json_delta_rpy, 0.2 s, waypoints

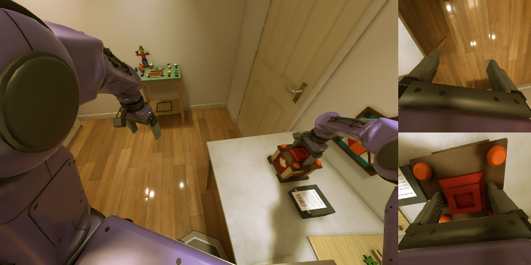R 627 -348 152, 0 0 -100, 92 40 0, 88. L 401 330 329, 0 0 -100, 0 100 0, 94. Base. Camera 126 24 713, 64 20 -74, 30 -95 0

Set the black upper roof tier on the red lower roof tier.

{"right": {"position": {"x": -0.8, "y": -0.3, "z": 22.8}, "rotation": {"roll": 0.0, "pitch": 0.1, "yaw": -0.1}}, "left": {"position": {"x": -0.2, "y": 0.0, "z": 0.0}}, "base": {"forward": 0.1, "left": 0.0, "turn_left": 0.0}}
